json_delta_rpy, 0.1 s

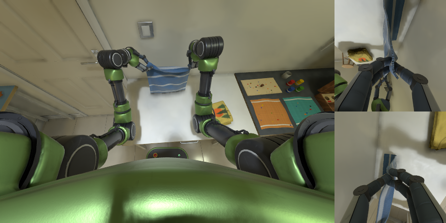R 612 -141 1112, 26 0 -96, -91 -32 -25, 0, tips 0 -7 144, 12 5 146, -12 -2 144. L 599 105 1111, 23 -61 -75, 97 12 20, 0, tips 0 9 145, 12 -4 148, -12 -5 147. Base. Head 0 66. Camera 94 0 1602, 40 0 -91, 0 -100 0

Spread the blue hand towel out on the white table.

{"right": {"position": {"x": -11.6, "y": -0.5, "z": -10.1}, "rotation": {"roll": 0.0, "pitch": 0.5, "yaw": 0.0}}, "left": {"position": {"x": -10.4, "y": -0.6, "z": -10.1}}}
